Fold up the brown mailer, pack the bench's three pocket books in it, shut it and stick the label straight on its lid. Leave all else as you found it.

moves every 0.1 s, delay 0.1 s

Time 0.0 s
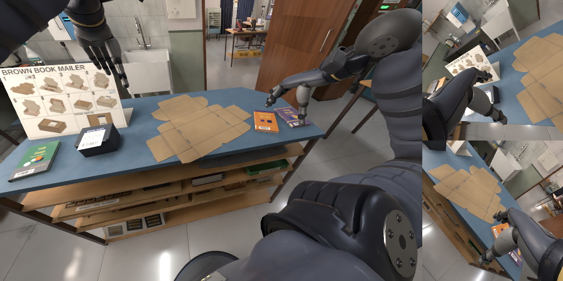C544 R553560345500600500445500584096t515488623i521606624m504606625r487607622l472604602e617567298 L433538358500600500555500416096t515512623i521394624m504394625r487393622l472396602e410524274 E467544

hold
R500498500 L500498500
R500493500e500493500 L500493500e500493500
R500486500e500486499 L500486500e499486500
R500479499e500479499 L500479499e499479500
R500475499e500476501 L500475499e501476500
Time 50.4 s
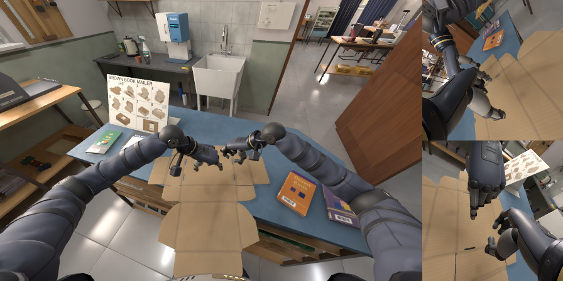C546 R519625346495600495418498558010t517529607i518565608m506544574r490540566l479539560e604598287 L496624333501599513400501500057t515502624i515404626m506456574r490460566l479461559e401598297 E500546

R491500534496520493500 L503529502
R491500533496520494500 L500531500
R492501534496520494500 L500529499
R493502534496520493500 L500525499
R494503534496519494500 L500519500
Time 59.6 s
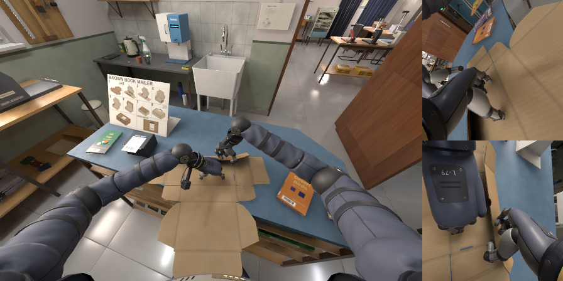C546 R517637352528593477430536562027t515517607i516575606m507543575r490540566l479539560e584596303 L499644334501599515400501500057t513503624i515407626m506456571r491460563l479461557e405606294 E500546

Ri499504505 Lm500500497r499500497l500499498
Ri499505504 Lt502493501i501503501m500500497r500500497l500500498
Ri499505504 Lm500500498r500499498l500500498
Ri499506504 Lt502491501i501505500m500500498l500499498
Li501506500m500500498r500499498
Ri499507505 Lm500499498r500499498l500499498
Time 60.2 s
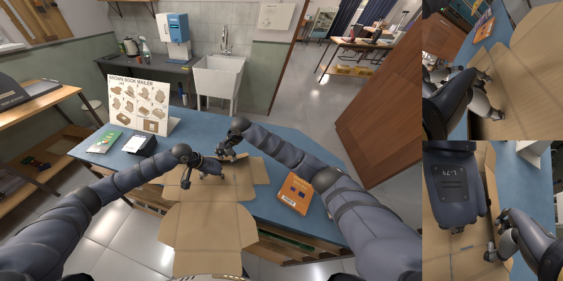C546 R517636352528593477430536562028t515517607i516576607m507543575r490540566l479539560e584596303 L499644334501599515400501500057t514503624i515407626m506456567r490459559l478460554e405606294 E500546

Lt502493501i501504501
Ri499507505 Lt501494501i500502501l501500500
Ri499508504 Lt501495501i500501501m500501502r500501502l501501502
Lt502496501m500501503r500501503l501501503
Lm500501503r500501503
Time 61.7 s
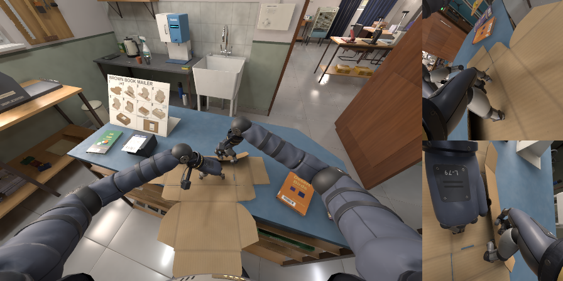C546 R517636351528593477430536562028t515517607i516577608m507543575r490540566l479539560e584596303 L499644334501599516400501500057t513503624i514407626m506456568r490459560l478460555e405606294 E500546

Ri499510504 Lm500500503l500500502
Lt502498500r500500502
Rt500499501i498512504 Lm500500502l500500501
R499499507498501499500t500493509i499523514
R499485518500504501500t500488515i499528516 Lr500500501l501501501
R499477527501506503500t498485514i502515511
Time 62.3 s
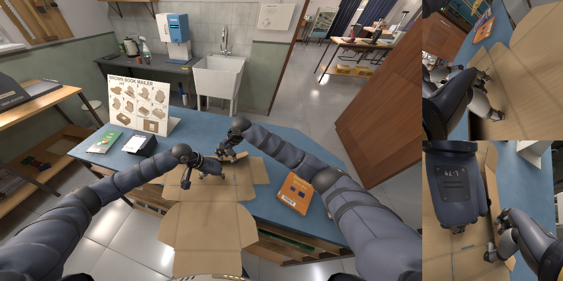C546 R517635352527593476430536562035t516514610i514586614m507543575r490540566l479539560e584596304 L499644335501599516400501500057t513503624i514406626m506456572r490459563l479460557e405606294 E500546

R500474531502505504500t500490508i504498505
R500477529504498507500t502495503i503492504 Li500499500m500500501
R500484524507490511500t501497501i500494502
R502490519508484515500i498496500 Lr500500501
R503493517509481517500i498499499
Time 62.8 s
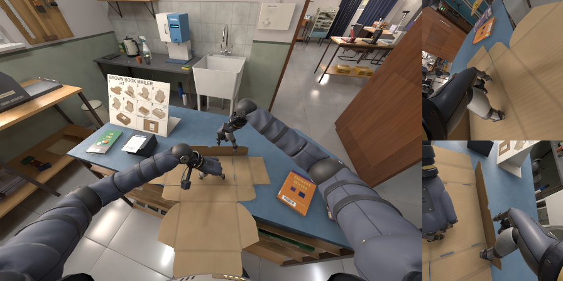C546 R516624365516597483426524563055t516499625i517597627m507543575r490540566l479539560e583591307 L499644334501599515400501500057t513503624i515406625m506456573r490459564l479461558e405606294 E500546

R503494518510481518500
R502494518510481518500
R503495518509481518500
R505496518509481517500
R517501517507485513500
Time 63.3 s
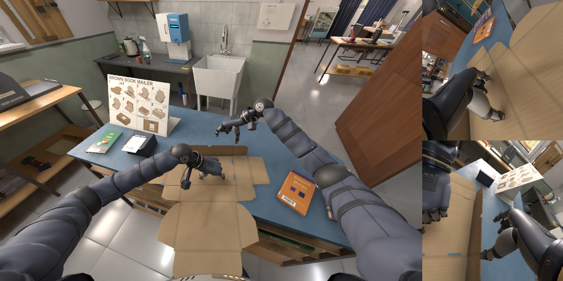C546 R516619374487599501407487534056t515498625i515596626m507543575r490540566l479539560e586594304 L499644334501599515400501500057t513503624i514406626m506456573r490459565l479461558e405606294 E500546

R532508516504491508500
R529509512502496504500
R513506507
hold
hold
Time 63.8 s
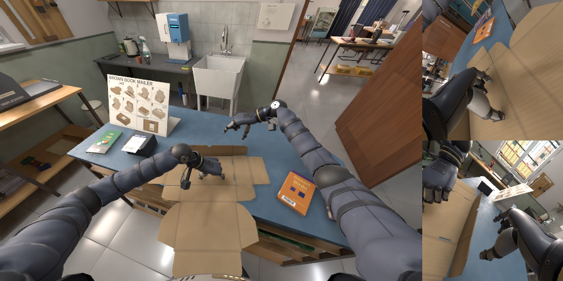C546 R526620380472596506406472518056t515498625i515596626m507543575r490540566l479539560e586595303 L499644334501599515400501500057t513504624i514407626m506456573r490459565l479461558e405606294 E500546

hold
hold
R501520501
R501536499
R503533492500502500500
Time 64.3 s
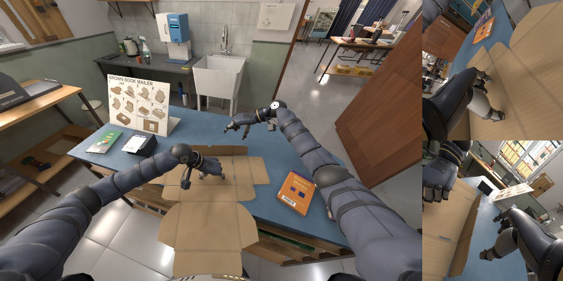C546 R526623380473596506406472518056t515498625i515596626m507543575r490540566l479539560e585596303 L499644334501599515400501500057t513503624i514406626m506456573r490459565l479461558e405606294 E500546

R506517486500505500500
R508506481500508501500e525511475
R506500478500511501500
R500499478500518501500
R493498479500524502500
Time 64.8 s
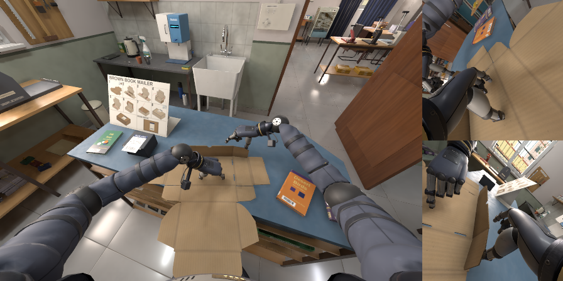C546 R529631371473596509408472528056t515498625i515596626m507543575r490540566l479539560e594603292 L499645334501599515400501500057t514503624i514406626m506456573r490459565l479461558e405606294 E500546

R486497484501527503500
R481497489501528503500
R476497497501528503500
R473498505502527503500e469529493
R474498514504526503500
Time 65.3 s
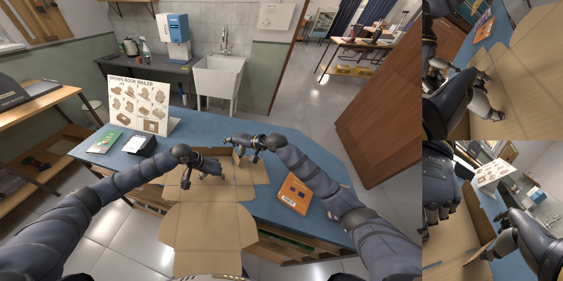C546 R521629364477594524433467567057t514497624i515596626m507543575r490540566l479539560e599611279 L499645334501599515400501500057t513503624i514406626m506456573r490459565l479461558e405606294 E500546

R476499520505523503500t502501500
R482501523504519503500
R487504524503516502500
R492506523502513500500
R495506520501510500500
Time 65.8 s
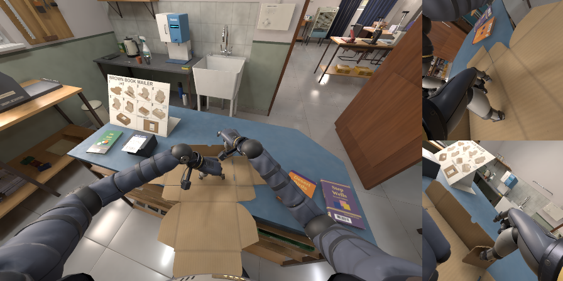C546 R511628373483591539465458584057t515497624i515596626m507543575r490540566l479539560e578623278 L499645334501599515400501500057t513503624i514406626m506456573r490459565l479461558e405606294 E500546

R498504513500506500500
hold
R500502503
Rt500502500
hold
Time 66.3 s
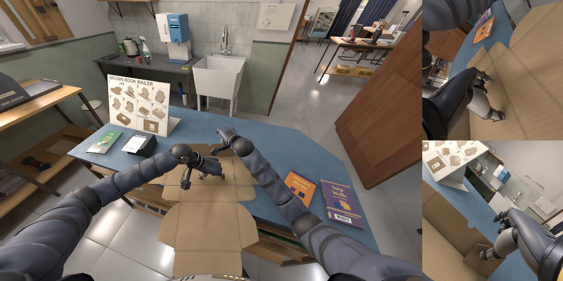C546 R510629378487590541473457586057t516497624i515596626m507543575r490540566l479539560e571624280 L499645334501599515400501500057t513503624i514406626m506456573r490459565l479461558e405606294 E500546

hold
R500503503
hold
hold
hold
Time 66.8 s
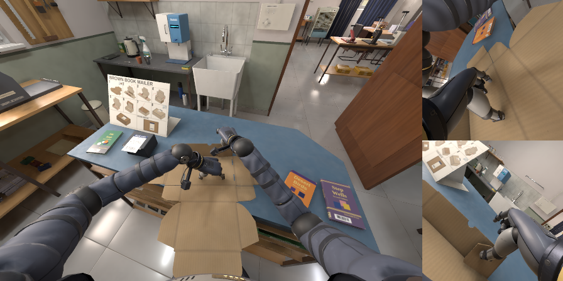C546 R510629378487590541473457586056t515498624i515596626m507543575r490540566l479539560e571624280 L499645334501599515400501500057t513503624i514406626m506456573r490459565l479461558e405606294 E500546

R503497492499494499500i500493498
R506492481498489499500i500489491
R510487478497486499500i500488487
R512484480496485499500i501489485
R515477484496484498500i501490490
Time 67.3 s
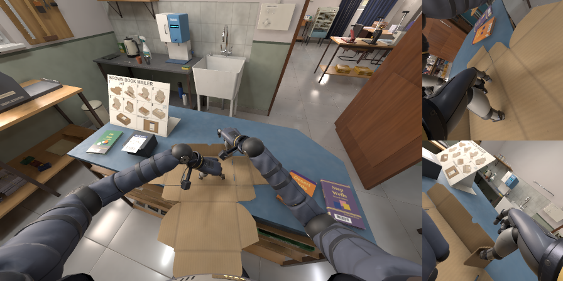C546 R512625370483592536459460582048t515499624i515581615m507543575r490540566l479539560e580622279 L499645334501599515400501500057t513503624i514406626m506456573r490459565l479461558e405606294 E500546

R518475486496483497500i502490495 L497512501
R521485484496482497500i501491499 L497506501
R522499480496480497500i501495500 L496498501
R522505477497479497500i500495500 L494492500499501500500
R522505476498479497500t500510499i500498499m500500499 L492487499
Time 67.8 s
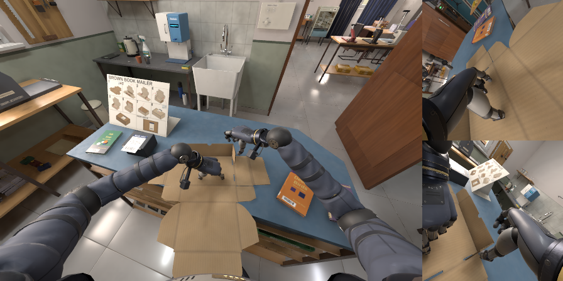C546 R522618358478595523432468566041t516499624i517568607m507543575r490540566l479539560e599610278 L498644333500599514400500500056t515501624i515405625m506456573r490459565l479461558e404605293 E500546

R522505475498479497500t500523497i501492497m500500497r500500498l500500498 L486490499t500501500i500499500m500500501r500500501l500500501
R522506475498479497500t500507494i500499501m499500500r500501500l501500500 L480496499
R522506476498479497500t501507487m500500501r500500501 L477500500l500500501
R522507476498479497500t501504485r500500501l500500501 L478501500
R522507476498479497500t500507489i500501500 L483503500
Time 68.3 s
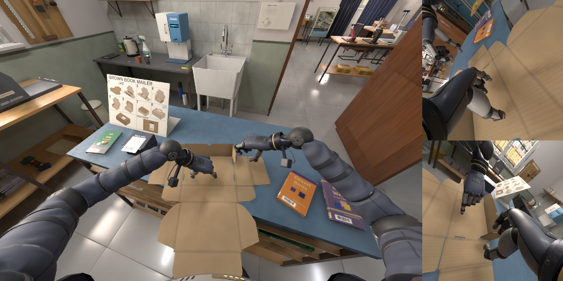C546 R533621345477597512411474536023t516516615i518565608m506543574r490540566l479539559e612602272 L489641333501599514400501501057t515502624i515404625m506456574r491459566l479461559e398603290 E500546

R521507475497480497500t500506495 L489505500
R518512475498484497500t501506499 L495507500
R514520474498489498500t501505500 L498509500
R510527473499494499500t501505500 L500510500
R506532473t500502499i500498499 L500510500
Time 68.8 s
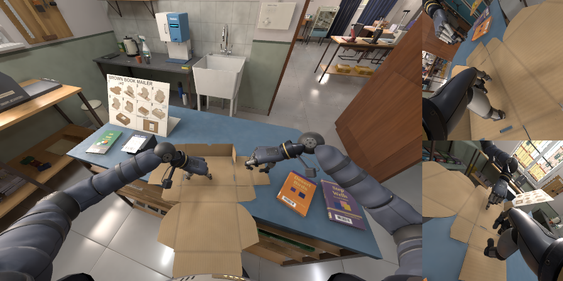C546 R543628330479598503403479510014t517525607i518565608m507543574r490540566l478539560e618598266 L484644333501599514400501501057t515502624i515404625m506456574r491459566l479461559e394602287 E500546

R504534472t500508496i501491496m500500498r500500498l501500498 L500510500
R504532475t500502500i500500501m499500500r499500500l501500500 L499513500
R502520485t500503500i500499500m499500500r500500499l501500500 L498514500t501498501i501500500
R501508497t500498502i499505502m500500501r500500501l500500501
Lt502497501
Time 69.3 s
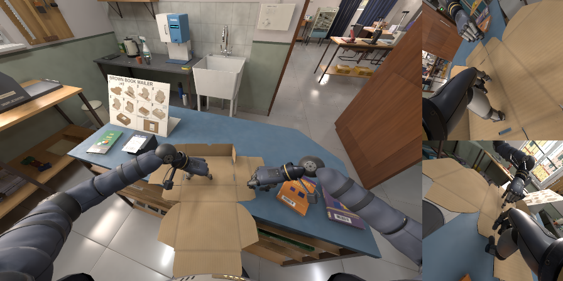C546 R544642319479598503403479510006t517531606i518562607m506543573r490540565l479539559e621599254 L485645334501599515400501501059t514505624i514405625m506456574r491459566l479461559e394603288 E500546

Lt502496501i502499500
Rt500499500
Lt502495501i502499500
R500500501 Lt503495501
R499499501 Li503499500
Lt503495501
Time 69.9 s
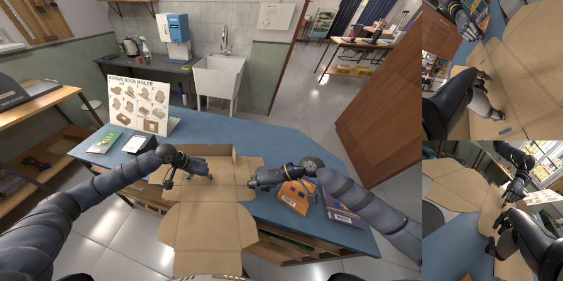C546 R545642319479598503403479510010t517529606i517565608m506543574r490540566l479539559e621598254 L485645334501599515400500501059t514504624i514404625m506456574r491459566l479461559e394603288 E500546

Lt503494501
R500501502 L498514500
Li502500501
R498506503 Lt503494501
R496515504
R495519504 Lt503493501
R497516503
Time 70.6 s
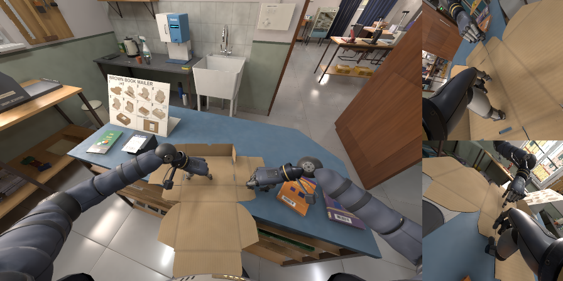C546 R544645320479598503403479510010t517529606i517565608m506543574r490540566l479539559e620600254 L485645334501599515400501501059t515503624i515404626m506456574r491459566l479461559e394603288 E500546

R499509502
hold
R499501502 Lt503493501
R496501502
R493501502 Lt503492501
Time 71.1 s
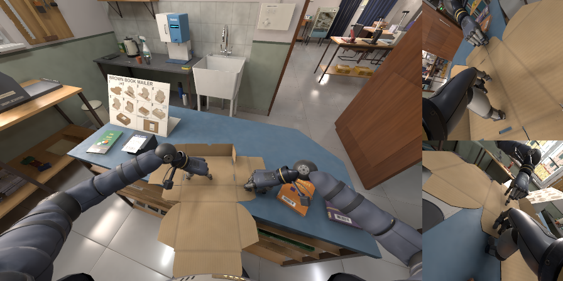C546 R543649320479598503403479510010t517529606i517565608m506543574r490540566l479539559e619602254 L485645334501599515400500501058t515503624i515404626m506456574r491459566l479461559e394603288 E500546

R492501502
R493501502
Li502501500
R497500501 Lt503491501
R497496501t500502499
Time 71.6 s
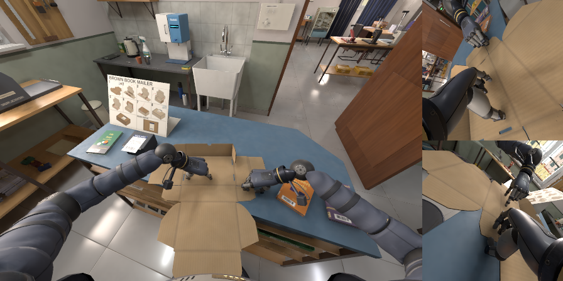C546 R540649320480598503403480510011t517527607i517565608m506543574r490540566l479539559e617603255 L485645334501599515400501501059t515504624i515404626m506456574r491459566l479461559e394603288 E500546

R496492501
R496489501t501503498
R494486501 Lt503490502
R491483502t501504497
R487481501t501505497 Lt503489502
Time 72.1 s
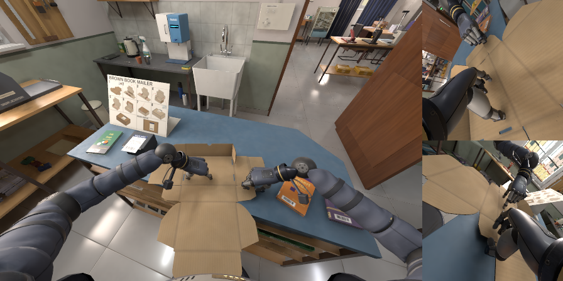C546 R539644320480598503403479510012t517527607i517565608m506543574r490540566l479539559e618602256 L485645334501599515400501501059t515504624i515404625m506456574r491459566l479461559e394603288 E500546

R483480501
R477482501
R471485501t500504499 Lt503489501
R466490502499500501500t500503501 Lt503489501
R463498502499500502500
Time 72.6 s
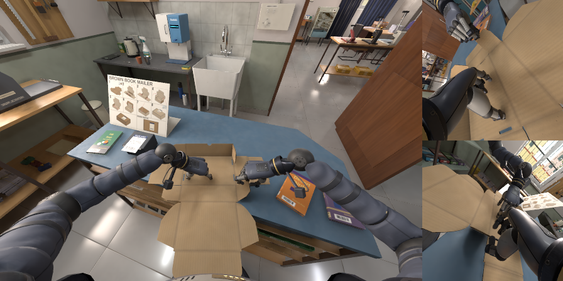C546 R530633320480598503403479510008t517530603i517565608m506543574r490540566l479539559e616603262 L485645334500599515400500501058t515503624i515404625m506456574r491459566l479461559e394603288 E500546

R463507502500500504500t501499504 Lt503489501
R467516502500500506500t500496505 Li501503500
R473521502500500508500t500496504 Lt503489501i501503501
R480523502501500508500t500497502
R485523502501500507500t500497501
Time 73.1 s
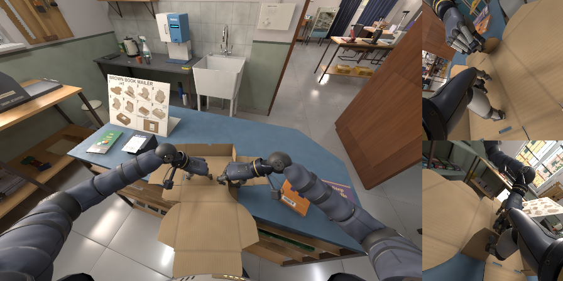C546 R513636320471596503405471510008t518531607i517565608m506543574r490540566l479539559e606612267 L485645334500599515400500501058t515503624i515403625m506456574r491459566l479461559e395603288 E500546

R491522502500500506500 Li501504501
R496516502500500504500t500498500
R499508502
Lt504488502
Li502504501
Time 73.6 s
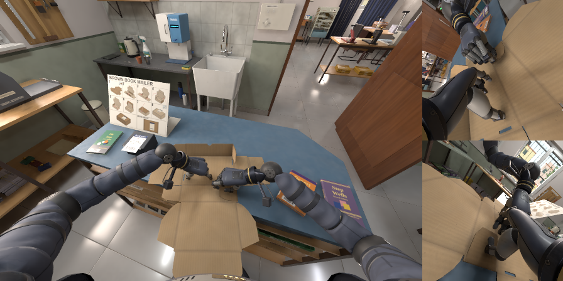C546 R508645321463593504408463509011t518528607i517565608m506543574r490540566l479539559e602617263 L485645334500599515400500501058t515503624i515403625m506456574r491459566l479461559e394603288 E500546

hold
Li502505501
R502498502500500499500t500500499
R512478502499500493500
R524458502498500486500
R534455505499500488500
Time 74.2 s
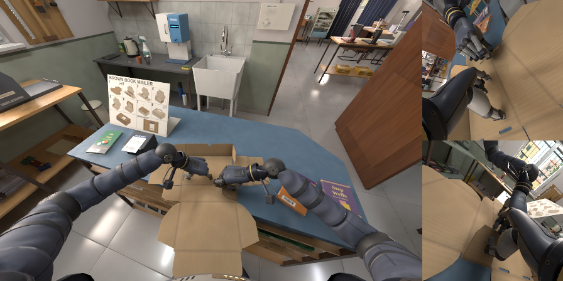C546 R512638321470595503405470509011t518528606i517565608m506543574r490540566l479539559e604614265 L485645334500599515400500501058t515503624i515404625m506456574r491459566l479461559e394603288 E500546

R541463508499500493500t500501500 Lt503487501
R548477516
R552490525 Li501505501
R553500531499500500500
R552507533
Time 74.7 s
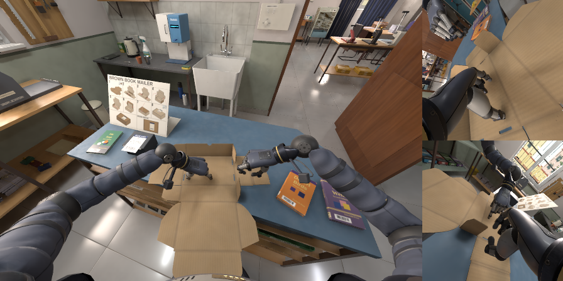C546 R536625328479598503403479510010t518529606i517565608m506543574r490540566l479539559e616600267 L485645334500599515400500501058t515503624i515403625m506456574r491459566l479461559e394603288 E500546

R547518533 Li501506501
R542529532
R538538532 Lt504486502
R534540529
R520526518 Li502506501
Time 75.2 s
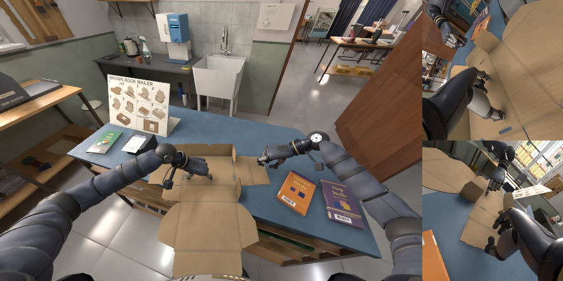C546 R562640345478598502403478510010t518529606i517565608m506543574r490540566l479539559e614600270 L485645334500599515400500501058t515503624i515404625m506456574r491459566l479461559e394603288 E500546

R507510508
hold
R499501501
R499502502
R498511503
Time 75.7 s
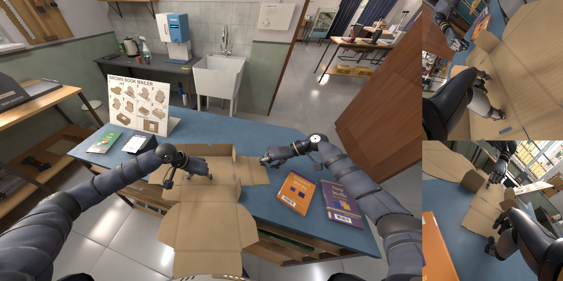C546 R564642347479598502403479510010t518529606i517565608m506543574r490540566l479539559e614601271 L485645334500599515400500501058t515503624i515404625m506456574r491459566l479461559e394603288 E500546

R496519504 Li501507501
R497519503
R499512502
R499506501
R499503502 Lt503486501
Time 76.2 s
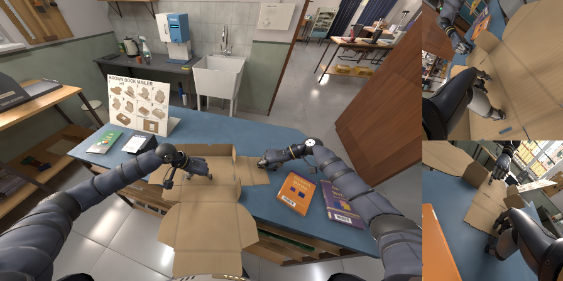C546 R563649347479598502403479510010t518529606i517565608m506543574r490540566l479539559e611603271 L485645334500599515400500501058t515503624i515404625m506456574r491459566l479461559e394603288 E500546

R496502502
R492501502
R489501502
R491502502 Li502507502
R493501502t499501500
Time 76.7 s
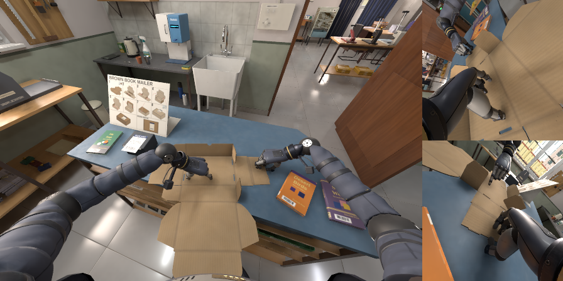C546 R560649348480598503403480510011t518527607i517565608m506543574r490540566l479539559e610604272 L485645334500599515400500501059t515504624i515404625m506456574r491459566l479461559e394603288 E500546

hold
R494499502t499503499
R494495502 Lt504485502
R494492502t499505498
R493490502t500506497 Li502506501
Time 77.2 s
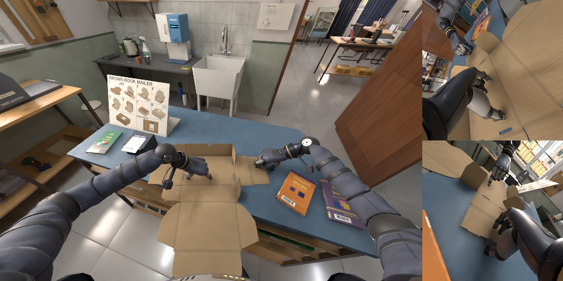C546 R559647348480598502403480510014t517525609i517565608m506543574r490540566l479539559e610604272 L485645334501599515400501501059t515504624i515405626m506456574r491459566l479461559e394603288 E500546

R491488502t500507496
R489486502t500508496 Lt503484502
R485485501t500509496
R481484501t500509496
R475485502t501510496 Li502505500
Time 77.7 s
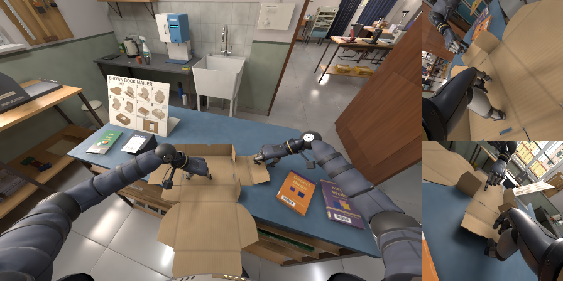C546 R556639348480598503403480510013t516526607i517565608m506543574r490540566l479539559e611602273 L484645334501599515400501501058t515504624i515405626m506456574r491459566l479461559e394603288 E500546

R470487502t501509496
R468490502499499502500t501508498
R469490502500499505500t501504500 Li503505501
R471480502501500510500t501501502 Li503506501
R472471502501500515500t500497504
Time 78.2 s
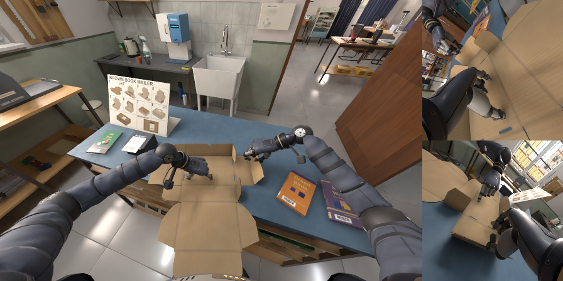C546 R542631348475597503404475509003t518535602i517565608m506543574r490540566l479539559e609603277 L485645334500599515400500501058t515503625i515403625m506456574r491459566l479461559e395603288 E500546

R470469502501500516500t500494504 Lt503485501i502507502
R470472502501500515500e491506504 L499514499
R486471502501500510500
R508470502 Lt503486501
R524470502t500499500
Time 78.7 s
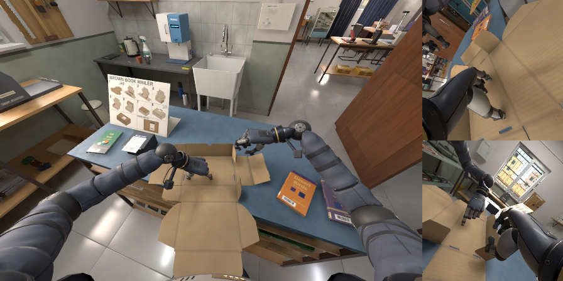C546 R531612348453588506412453508009t518530606i517565608m506543574r490540566l479539559e606604279 L485645334500599515400500501058t515503624i515403625m506456574r491459566l479461559e395603288 E500546

R528474502499500500500 L499514499
R519485502 Li502507501
hold
R501501502
hold
R500501502
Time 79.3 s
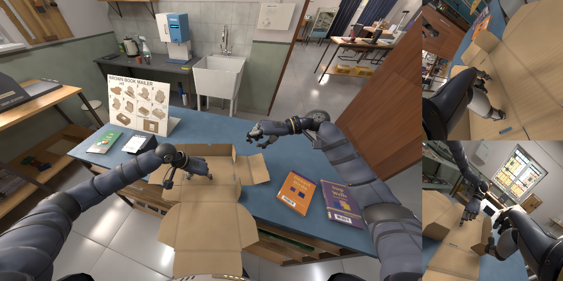C546 R539604348453588505412453509010t518529606i517565608m506543574r490540566l479539559e610600278 L485645334500599515400500501058t515503624i515404625m506456574r491459566l479461559e394603288 E500546

Li501507501
R510509502500500501500
R529522501500500504500 Lt502485501
R544532500500500506500 Li502508502
R548535500500500506500
R541536501500500506500
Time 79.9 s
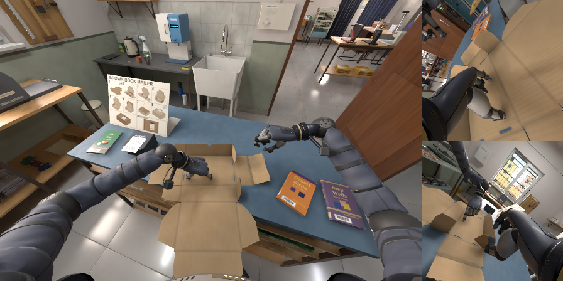C546 R550612347449586505415449509010t518529606i517565608m506543574r490540566l479539559e612602273 L485645334500599515400500501058t515503624i515404625m506456574r491459566l479461559e395603288 E500546

R530538501501500506500 Lt503485502
R519541502501500506500
R510542502500499506500
R502537502500499506500e489511503
R494528502 Li502507501
